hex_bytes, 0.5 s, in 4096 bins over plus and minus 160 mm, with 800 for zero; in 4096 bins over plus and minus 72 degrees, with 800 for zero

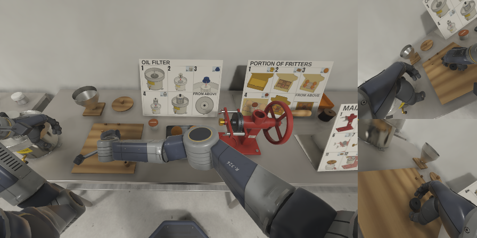R -307 627 358, -7 99 13, -48 -15 86, 46, tips 15 17 124, 24 77 125, 6 77 125, -10 40 66, -21 39 60. L -446 455 294, 0 100 0, 0 0 -100, 38, tips 15 -20 124, 23 -73 126, 7 -74 125, -10 -40 66, -22 -39 60. Base. Head 0 50. Camera 1477, 0 77 64, 100 0 0

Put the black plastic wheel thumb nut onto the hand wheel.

800800800800800800DBE8108D27DB7FF75D7EE8017637E98017F67F37FE8007EB800800800800800800997800800800800800800800800800800800800800800800800800800800800
